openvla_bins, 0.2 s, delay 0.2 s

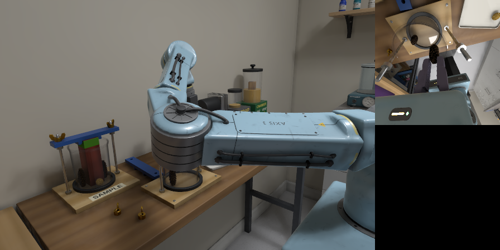R -2 0 767, 12 93 35, 68 -33 65, 13. Base. Camera 406, -4 -96 -28

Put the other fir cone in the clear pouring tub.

128 130 128 128 128 128 34 128 128 128
